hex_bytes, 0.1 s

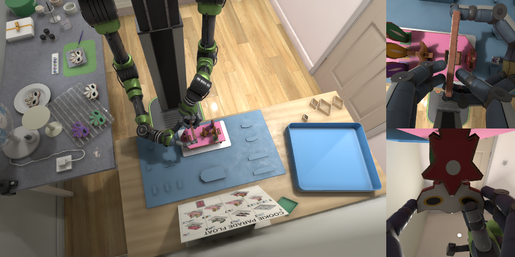R -20 1011 414, 96 -8 25, -24 12 96, 95, tips 0 -58 146, 12 52 147, -12 56 147. L -21 1006 443, 11 93 -35, -97 2 -25, 13, tips 0 16 145, 12 -15 147, -12 -14 147. Base. Camera 1172, -1 92 39, 100 1 0

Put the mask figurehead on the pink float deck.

8008008008008008005DA800800800800800800800800800800800800800800800F468007DF800800826801800822806800800800
